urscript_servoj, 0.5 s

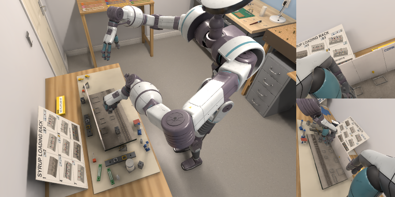R joints 35 66 -3 118 87 -81 -13, 559 -379 1164, 1 0 -100, 70 71 1, 119, tips 21 -14 152, 30 130 154, 6 130 155. L joints 99 31 -106 117 28 -79 113, 671 -18 1013, 23 -13 -97, -96 -19 -20, 6, tips 21 -38 153, 24 -74 156, 9 -55 81. Torso joints 543. Base. Camera 691 805 1958, -21 -64 -74, -95 32 -1
servoj([0.6071, 1.1464, -0.0578, 2.0623, 1.5137, -1.4214, -0.2340]) # right
rq_move(0) # right
set_thumb([0.021, -0.014, 0.152]) # right
set_index([0.030, 0.130, 0.154]) # right
set_middle([0.006, 0.130, 0.155]) # right
servoj([1.7283, 0.5477, -1.8548, 2.0388, 0.4895, -1.3862, 1.9715]) # left
rq_move(242) # left
set_thumb([0.021, -0.038, 0.153]) # left
set_index([0.024, -0.074, 0.156]) # left
set_middle([0.009, -0.055, 0.081]) # left
set_torso([0.543])
set_base([0.000, 0.000, 0.0000])

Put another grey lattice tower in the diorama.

servoj([0.6039, 1.1457, -0.0592, 2.0612, 1.5123, -1.4207, -0.2349]) # right
servoj([1.6559, 0.5398, -1.8950, 1.9993, 0.3950, -1.3220, 2.0010]) # left
rq_move(255) # left
set_thumb([0.023, -0.046, 0.151]) # left
set_index([0.025, -0.066, 0.154]) # left
